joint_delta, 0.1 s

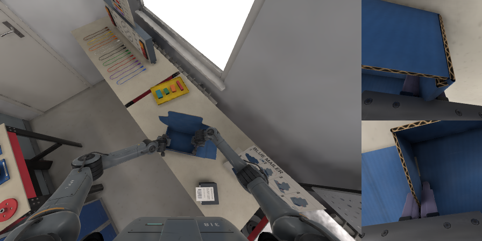R joints 19 13 -41 61 -57 -58 102, 377 -122 16, -10 2 -99, 23 97 0, 7. L joints 34 28 -91 76 -11 -45 88, 434 115 23, 43 -6 -90, 19 98 3, 14. Torso joints 709. Base. Head 0 69. Camera 216 0 966, 36 0 -93, 0 -100 0

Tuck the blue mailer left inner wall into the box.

R504495501479502508492493 L502506485503531509488494 B500500500
